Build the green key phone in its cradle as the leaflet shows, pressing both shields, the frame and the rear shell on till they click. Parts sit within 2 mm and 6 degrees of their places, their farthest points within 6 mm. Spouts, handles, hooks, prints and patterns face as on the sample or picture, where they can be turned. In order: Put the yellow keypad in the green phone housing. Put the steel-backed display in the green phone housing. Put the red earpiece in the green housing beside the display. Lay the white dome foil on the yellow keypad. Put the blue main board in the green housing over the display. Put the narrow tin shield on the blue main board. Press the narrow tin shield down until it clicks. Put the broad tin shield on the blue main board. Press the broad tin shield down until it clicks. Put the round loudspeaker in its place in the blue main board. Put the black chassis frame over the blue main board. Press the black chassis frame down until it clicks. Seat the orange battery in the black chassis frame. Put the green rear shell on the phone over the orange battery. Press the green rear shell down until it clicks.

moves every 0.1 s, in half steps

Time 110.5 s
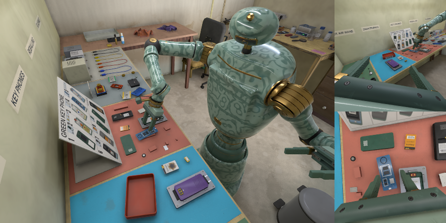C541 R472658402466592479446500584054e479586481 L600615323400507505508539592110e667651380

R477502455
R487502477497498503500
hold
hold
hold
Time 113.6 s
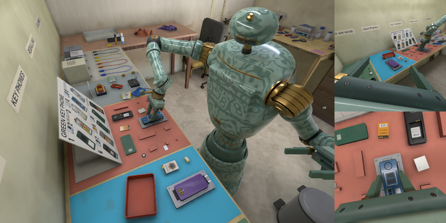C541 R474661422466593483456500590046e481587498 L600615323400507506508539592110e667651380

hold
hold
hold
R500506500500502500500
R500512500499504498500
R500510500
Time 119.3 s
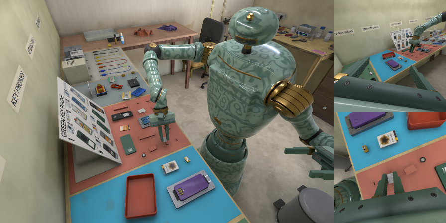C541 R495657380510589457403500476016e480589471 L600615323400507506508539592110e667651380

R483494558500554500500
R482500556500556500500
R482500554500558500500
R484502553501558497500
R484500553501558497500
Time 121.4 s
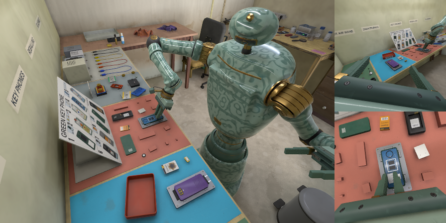C541 R484661423460590480457500590016e480587497 L600615323400507506508539592110e667651380

R502512499501500502500
hold
R500502500
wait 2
R500500500500500500505
hold
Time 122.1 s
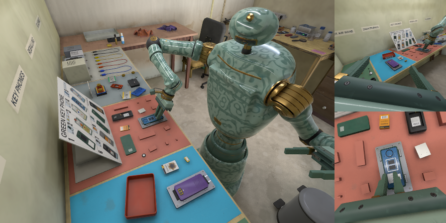C541 R484662423459589481457500590020e480588496 L600615323400507506508539592110e667651380

hold
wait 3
R500494500499500498500
R497492499
R497492499
hold
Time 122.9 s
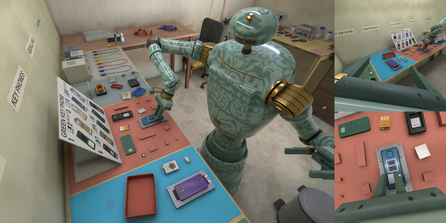C541 R483661423460590481457500590021e480588497 L600615323400507506508539592110e667651380

hold
R501500502500500500487
hold
hold
hold
R500500500
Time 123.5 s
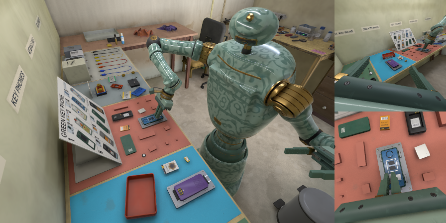C541 R483661423460590481457500590007e480588497 L600615323400507506508539592110e667651380

R500506500
R500514500
R500518500
R503522501
R501530502
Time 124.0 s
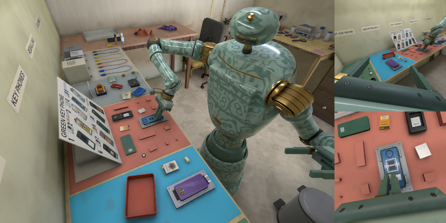C541 R483663423459589480457500590007e480589497 L600615324400507506508539592110e667651380

R500534500
hold
hold
hold
hold
R500516500
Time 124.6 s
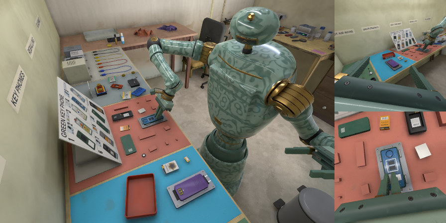C541 R483663423458589480457500590007e480589496 L600615324400507506508539592110e667651380

R497498503e503490501
R478480517502498495500
R454464532501494497538
R438472545499490498500
R427488549501486497500
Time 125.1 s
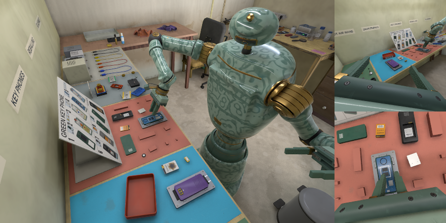C541 R475658429462590479453500588039e483586507 L600615323400507506508539592110e667651380

R427502551501486497500
R432504547501488497500
R446506539501492497500
R460506526500496500500
R480504514
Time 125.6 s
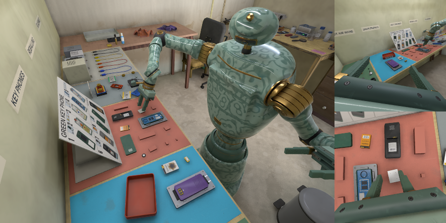C541 R460659439466591477445501584045e489588521 L600615323400507506508539592110e667651380

hold
R500498500500500500500
hold
R502500499
hold
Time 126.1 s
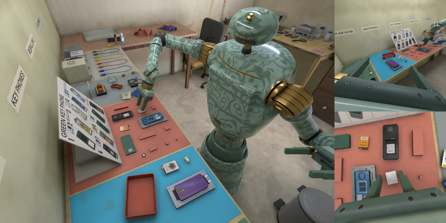C541 R459659440466591477445501584045e489588521 L600615323400507506508539592110e667651380

R501502502
R500514500500498500500e497498493
R503526501
R503528501
R501524502
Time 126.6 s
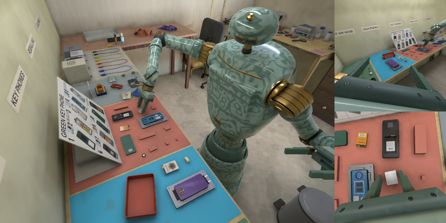C541 R459663440466591476444501583045e489589520 L600615323400507506508539592110e667651380

R500514500
hold
hold
hold
R500498500500500500486
hold
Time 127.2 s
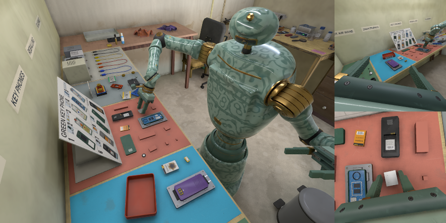C541 R459665440466591477444501583037e489590520 L600615323400507506508539592110e667651380

hold
hold
R502492499
R502478499
R511466489500502500500
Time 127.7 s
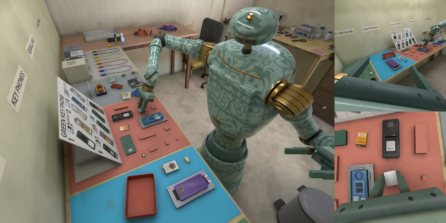C541 R459662440466591477445501583032e489589520 L600615323400507506508539592110e667651380

R526462471502506499500
R538470454502510499500
R547484442500514500500
R550498441500516500500
R547504444500514500500e475490422
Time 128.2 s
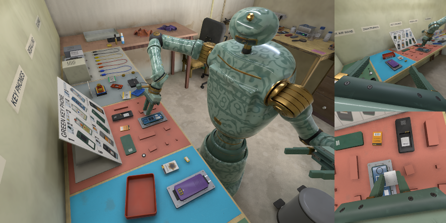C541 R470657427463591481454500589032e484586508 L600615323400507505508539592110e667651380

R536512454500510500500
R524518472
R512518487
hold
hold
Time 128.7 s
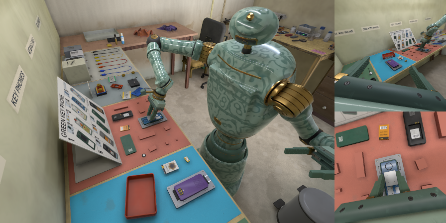C541 R474661421463591482457500590032e481586498 L600615323400507505508539592110e667651381

R501500502
hold
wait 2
R500506500
R500512500501500502500
hold
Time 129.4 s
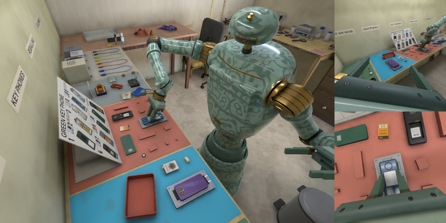C541 R474662421462591482457500590032e481587497 L600615323400507505508539592110e667651380

R500502500
hold
hold
R500500500498500501505
hold
R500498500500500500500
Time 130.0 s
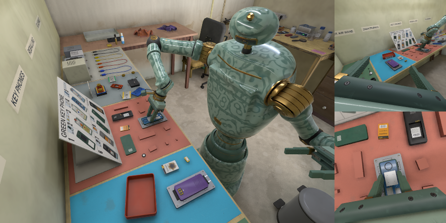C541 R474663421462591482457500590037e481588498 L600615323400507506508539592110e667651380

hold
hold
hold
R500496500499500498500
R497492499
hold
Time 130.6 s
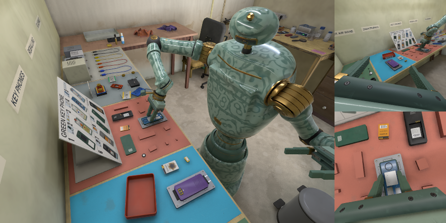C541 R474662421463591482457500590037e481587498 L600615323400507506508539592110e667651380

hold
hold
R500500500500500500481
hold
hold
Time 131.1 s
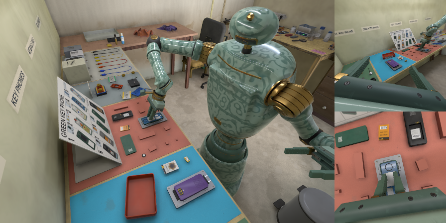C541 R474661421463591482457500590018e481587498 L600615323400507506508539592110e667651380

hold
R503502501
R503510501
R500516500
R500518500
R500526500
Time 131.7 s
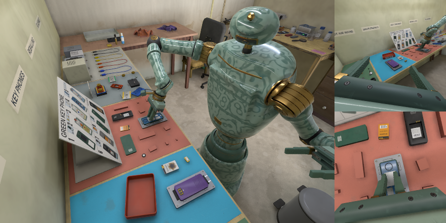C541 R474662421462591481457500590018e481588498 L600615324400507506508539592110e667651381

R500532500
R498534501
hold
L495500498500500500500
hold
hold
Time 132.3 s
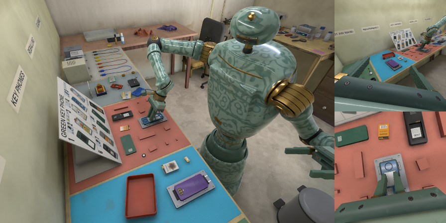C541 R474663421461590481457500590018e480588497 L601615324400507506508539592110e667651381

R498514501
R498496494
R496478467
R494464434498500501512e493476443
R496472410
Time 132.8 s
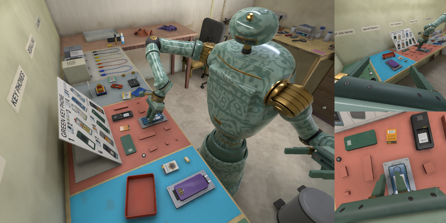C541 R473658412462591481457500590030e480586491 L600615323400507505508539592110e667651380

R495488395499500503500
R493498391499500503500
R493498391498500505500
R493500391
R493502391495500504500
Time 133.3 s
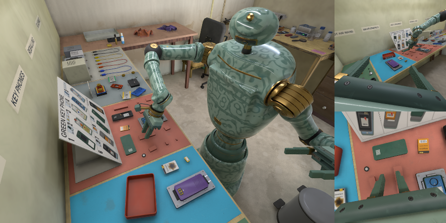C541 R471658384460590481457500590030e481587465 L600615323400507505508539592110e667651380

R493504396495500504500
R494506404
R496504422499498503500
R497504446
R498502473499500503500
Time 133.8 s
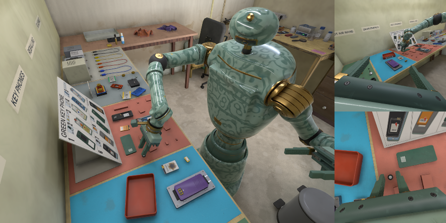C541 R470659364459589480457500590030e488592446 L600615323400507505508539592110e667651380

hold
hold
hold
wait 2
R498500501
hold
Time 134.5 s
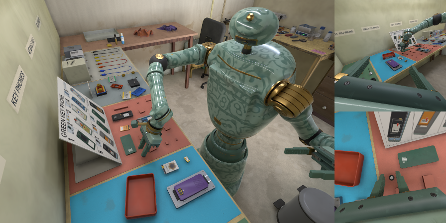C541 R469659364458588480457500590030e488592444 L600615323400507505508539592110e667651380

hold
hold
R501516502
R503532501
R503536501
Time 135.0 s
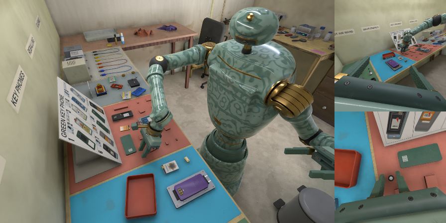C541 R469663364458588480457500590030e488594444 L600615323400507505508539592110e667651380

R502526499
R502514499
hold
hold
hold
R501500502500500500485
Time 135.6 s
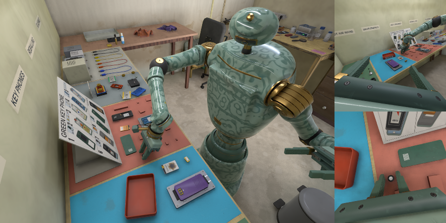C541 R470666364458588480457500590030e489596444 L600615323400507506508539592110e667651380

hold
hold
hold
R500490500
R499472503
R499458520
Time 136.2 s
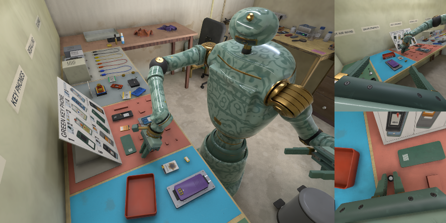C541 R470665364458588480457500590017e488595444 L600615323400507506508539592110e667651380

R497454550
R493466579
R492484599
R493496605e472478596
R493500607500500500500e478482600
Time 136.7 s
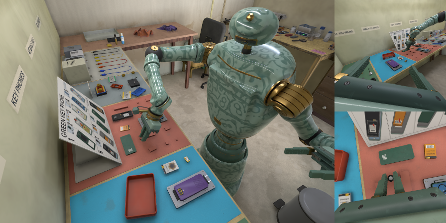C541 R468657383458588479457501590017e481587463 L600615323400507506508539592110e667651380

R493500607e485486602
R492500610e491490606
R493502605
R494506598
R494510581
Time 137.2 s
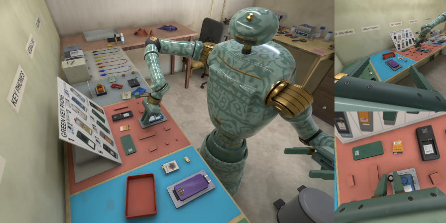C541 R467657410458588479457501590017e479586490 L600615323400507506508539592110e667651380

R496520553
R499522526
hold
hold
hold
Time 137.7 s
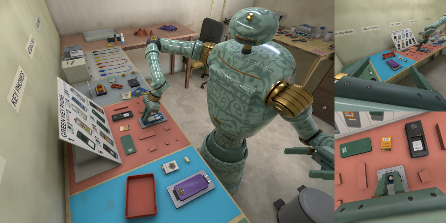C541 R466661418458588479457500590017e480588496 L600615323400507506508539592110e667651380

hold
R501506502
R503510501501500497500
R503510501
hold
hold
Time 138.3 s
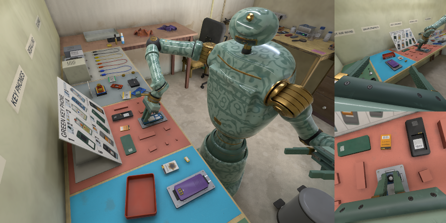C541 R467662418459589480457500590017e480588496 L600615323400507506508539592110e667651380

hold
R501498502500500500505
hold
hold
hold
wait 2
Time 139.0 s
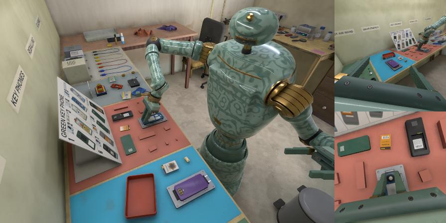C541 R467662418459589480457500590022e480588496 L600615323400507505508539592110e667651380

R493484503
R481472505500500500540
R454472515500502500540
R427480523500504500528
R409488530500504500500e507496529
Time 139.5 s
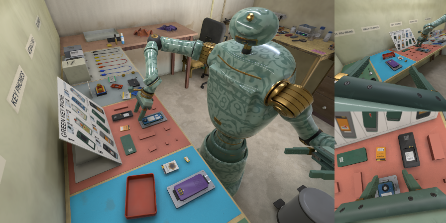C541 R455657421459589481458501591064e481587500 L600615323400507506508539592110e667651380

R405494531499504503500e506498521
R409498530499506503500
R414500528
R434502523500504500500
R455502517
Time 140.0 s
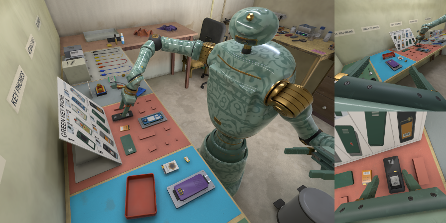C541 R434657429458589482462501592064e482588503 L600615323400507505508539592110e667651380

R478500508
R493500503
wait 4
R502498499
hold
hold
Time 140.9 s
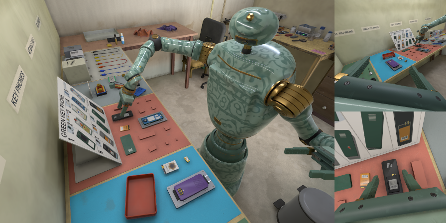C541 R432657429457589482462501592064e482588503 L600615323400507506508539592110e667651380

hold
R500514500
R501530502502502499500
R501534502
R500524500
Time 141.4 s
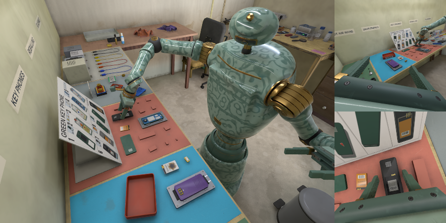C541 R432663429458589483463500593064e481590502 L600615323400507505508539592110e667651380

R500514500
hold
hold
hold
R503498501500500500496
hold
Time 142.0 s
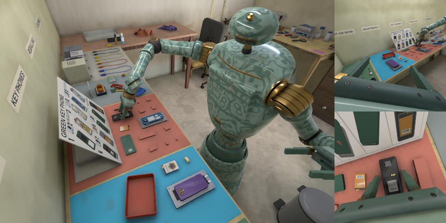C541 R433664429457589483463500593060e481591502 L600615323400507506508539592110e667651380

R500498500500500500496
hold
R500500500500500500496
hold
R501500502500500500496
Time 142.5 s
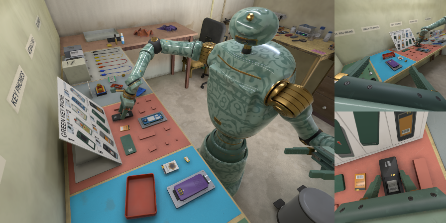C541 R432664429457589483463500593048e481591502 L600615323400507505508539592110e667651380

hold
R500498500500500500496
hold
R502488499500500500496
R506472500
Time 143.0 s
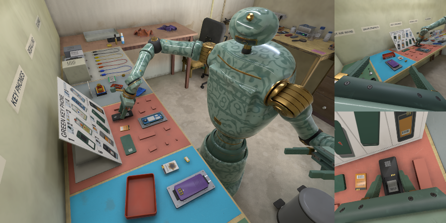C541 R433662429458589483463500593047e481591502 L600615323400507505508539592110e667651380

R525460497500498500500
R555462492
R583474488500496500500
R599488486500496500500e504480505
R603498485500494500500
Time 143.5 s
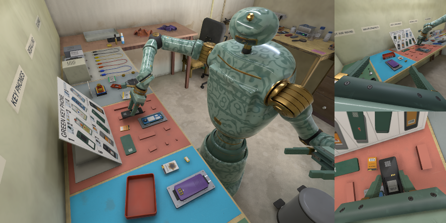C541 R451656426457589482460500592047e483586505 L600615323400507506508539592110e667651380

R605500484499494498500
R603504485499494498500
R599504486
R581510489
R553520493500498500500
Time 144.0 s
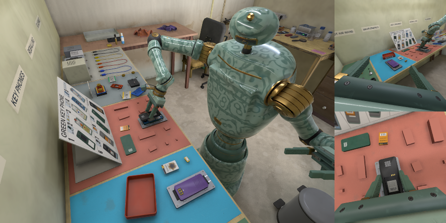C541 R474657422458589480457501590047e482585501 L600615323400507506508539592110e667651380

R526520496
R508512499
hold
hold
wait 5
R500506500501500497500
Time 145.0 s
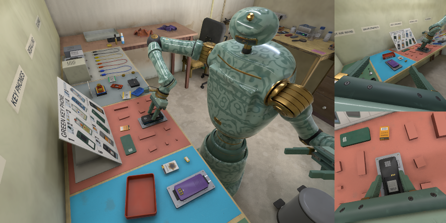C541 R476659422458589479456500590047e481587499 L600615323400507506508539592110e667651380

R500512500501502497500
R500510500
hold
hold
hold
R501498502500500500510
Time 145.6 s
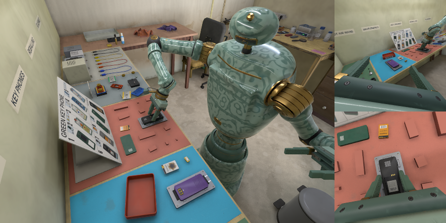C541 R476661422459589480457501590047e481588499 L600615323400507506508539592110e667651380

R501498502500500500505
hold
R500500500
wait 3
R498492501
R497486499501498502500
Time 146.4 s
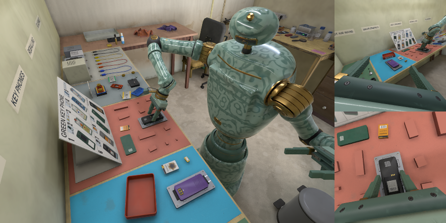C541 R476661422459589480457500590052e481587499 L600615323400507506508539592110e667651380

Re500486500
R500496500
hold
hold
R500498500500500500482
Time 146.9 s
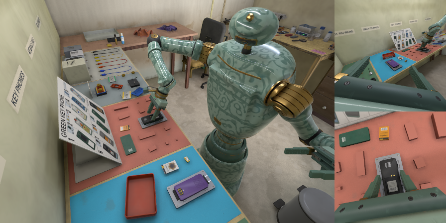C541 R476660422459589480456500590052e481586499 L600615323400507505508539592110e667651380

hold
hold
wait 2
R500508500
R500514500
R500518500
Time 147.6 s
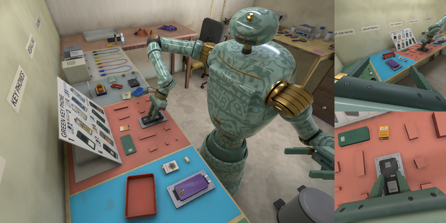C541 R475661422459589480456500590034e481586498 L600615323400507506508539592110e667651380

R501522502
R501528502
R501532502
R501534502
hold
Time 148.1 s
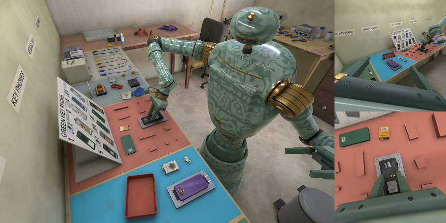C541 R476661422457588479456500590034e481587498 L600615324400507506508539592110e667651380

hold
R501516502
R498498501502498495500
R482482492500488496500
R463470482499476498528
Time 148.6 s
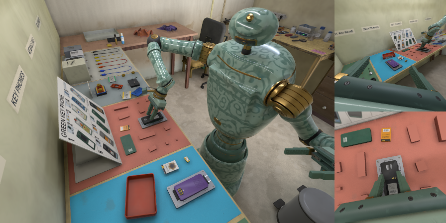C541 R473659421460589477451500587034e481587500 L600615323400507505508539592110e667652380

R453476477500462500500
R450490476500452500500e506496521
R455498476498446501500e505500519
R459500477498444501500e504498509
R462500478500442500500e501502502
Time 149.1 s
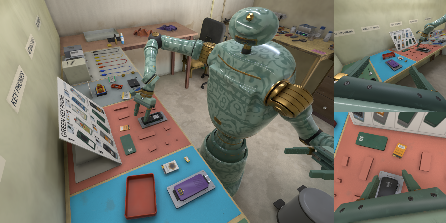C541 R461657415474589462418500557062e482585504 L600615323400507506508539592110e667651380

R463500480500442500500
R463502480498442501500
R463502480498442501500
R463502480499442503500
R461502481501442502500
